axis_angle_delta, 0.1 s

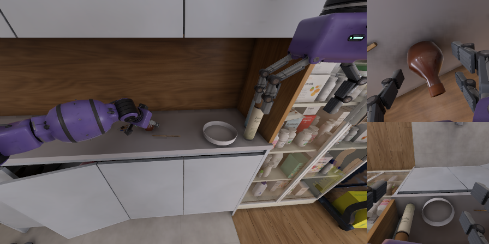R 501 -186 300, 0 0 -100, 0 100 0, 128. L 738 308 42, 70 7 -71, 10 98 19, 89. Camera 209 16 435, 81 15 -56, 18 -98 0

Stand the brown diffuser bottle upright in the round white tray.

right position: 0.0 0.0 0.0
left position: 0.0 0.0 -0.1; rotation: -0.63 -0.24 0.73 0.1; gripper: 4.9
